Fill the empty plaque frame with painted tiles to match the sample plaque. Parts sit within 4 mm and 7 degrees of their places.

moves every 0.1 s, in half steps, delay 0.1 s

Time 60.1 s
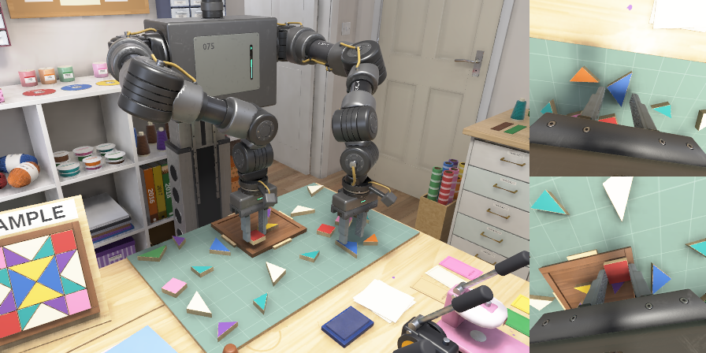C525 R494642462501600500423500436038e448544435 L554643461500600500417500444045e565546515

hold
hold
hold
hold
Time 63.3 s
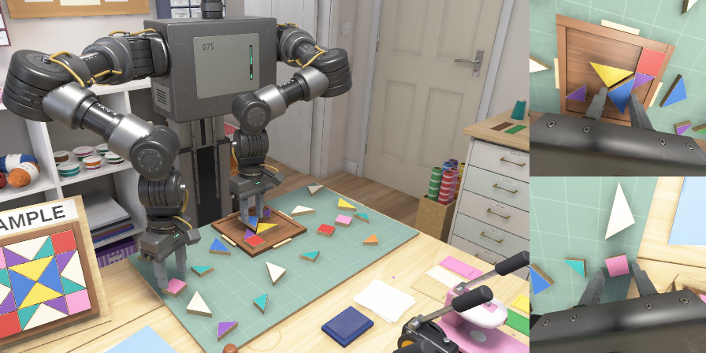C525 R451644423500600500453500412049e400541429 L492642482500600500423500436038e542549506

L502502502500500500500
hold
hold
hold
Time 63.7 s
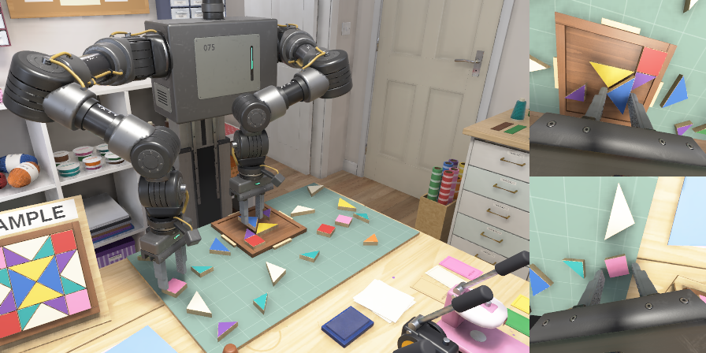C525 R451644423500600500453500412049e400541429 L492642482500600500423500436038e542550506

R502512500 L502506500
R502524502 L502512500
R502524500 L502514498
R500516500 L501510496
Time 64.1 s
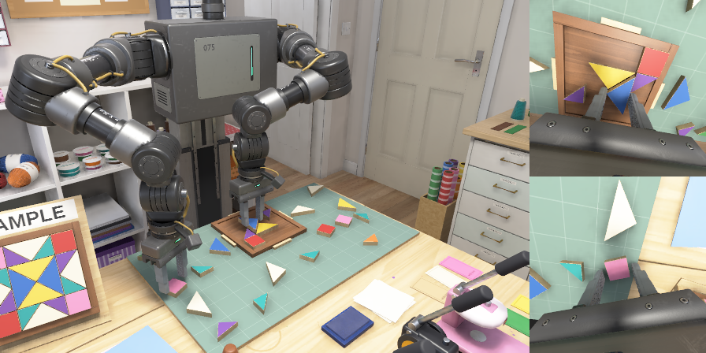C525 R451646423500600500453500412049e401543429 L492644482500600500423500436038e542551506

R500508500 L500506498
R500502502500500500484 L500504498500500500510
R500500502 L502502500500500500504
hold
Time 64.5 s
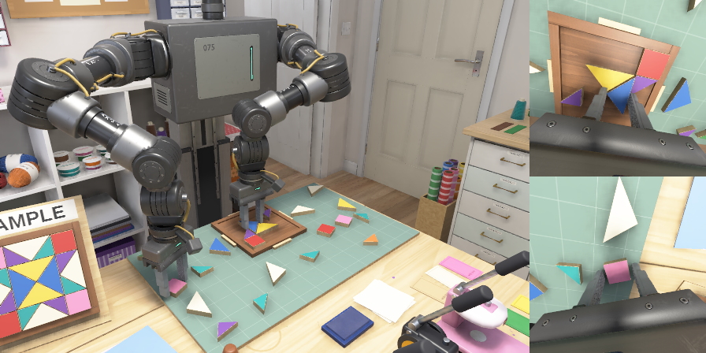C525 R451649423500600500453500412048e401544428 L492645481500600500423500436043e541552506

L500500500
R500496500 L500498500
R500478500 L500488500
R501460504500502500494 L502478500500498500495
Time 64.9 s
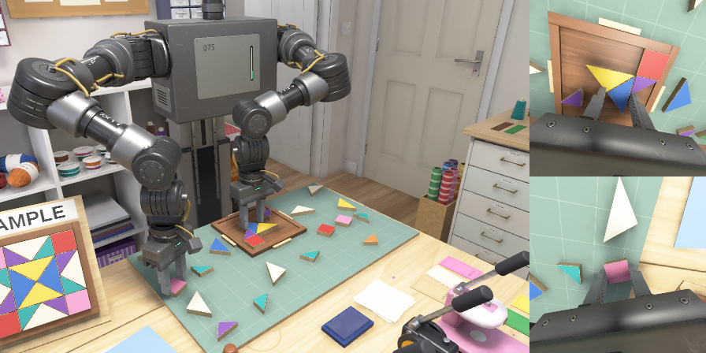C525 R451648423500600500453500412038e401544428 L492645481500600500423500436042e541552506

R508456525500504500500 L514480490500486500500
R521466553500508500500 L531488477500472500500
R532482582500514502500 L548496460500456500500
R541496605502518502500 L561500450500444500500e519490507
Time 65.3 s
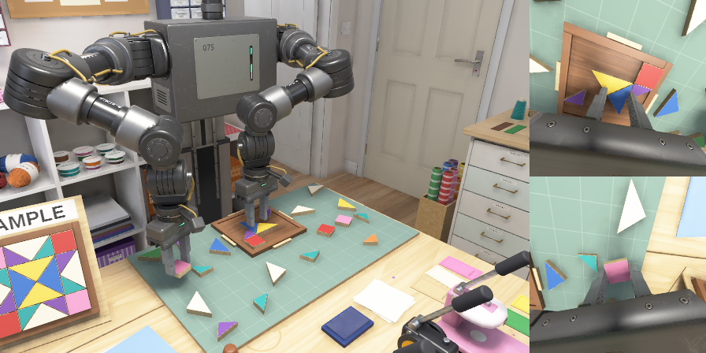C525 R453640428501600499450500413038e401540429 L495642478500600500430500428037e544550507

R545500616502520500500 L568500444500438500500e512484502
R544500618500522500500 L570498442500438500500e511490504
R542500619500522500500 L568498442498438500500
R544500620502522500500e613508510 L570500442498436500500
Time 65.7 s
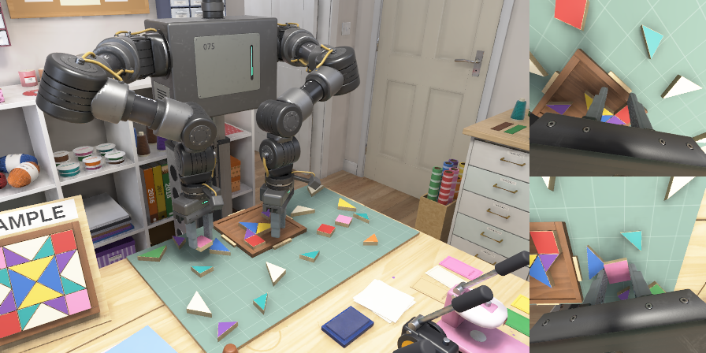C525 R463640455500600499436499423038e415541428 L511641465500600500473500404037e546548508

R544500618502520500500 L570502444500436500500
R543502613500520502500 L566502447500440498500
R533510592500516502500 L552506457500452498500
R523516567500512500500 L535512468498466498500
